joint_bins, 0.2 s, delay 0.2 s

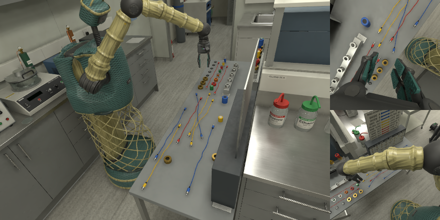R joints 144 -12 34 85 -14 -60 123, 723 171 248, 0 -3 -100, -99 -15 0, 46. Torso joints 614. Camera 915 -1163 875, -30 74 -60, 95 28 -12

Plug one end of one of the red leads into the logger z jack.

110 122 137 116 112 128 166 104 129
